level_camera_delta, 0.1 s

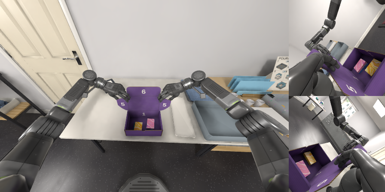R 128 433 426, -44 89 9, -86 -39 -34, 57, tips 15 11 125, 23 83 126, 7 82 126, -10 40 66, -21 39 60. L -134 432 428, 44 89 9, -85 38 36, 57, tips 15 -11 124, 24 -83 126, 6 -84 126, -10 -40 66, -22 -39 60. Base. Head 0 41. Camera 1408, 0 68 73, 100 0 0

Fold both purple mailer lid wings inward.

R497500493501524500502t500498500i500500500m500499500r499500500l500501500 L503500493500476500495t500497500i500501500m500503500r500500500l500500499
